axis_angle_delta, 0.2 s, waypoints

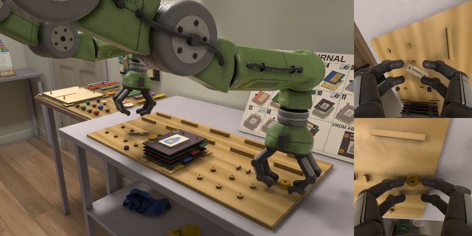R 460 -282 818, -9 -1 -100, 13 -99 0, 32, tips 18 -24 131, 18 24 131, -18 24 130, -18 -23 131. L 456 258 866, -21 3 -98, 93 -30 -21, 33, tips 19 25 131, 18 -25 131, -18 -24 131, -18 24 130. Base. Camera -100 -529 1183, 66 68 -33, 71 -70 -2

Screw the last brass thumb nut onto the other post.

right position: 0.0 0.0 0.0; gripper: 2.5; thumb: 0.0 0.5 0.0; index: 0.0 -0.5 0.0; middle: 0.0 -0.5 0.0; ring: 0.0 0.5 0.0
left position: 0.0 0.0 0.0; rotation: 0.10 -0.27 0.96 1.6; thumb: 0.0 0.0 0.0; index: 0.0 0.0 0.0; middle: 0.0 0.0 0.0; ring: 0.0 0.0 0.0
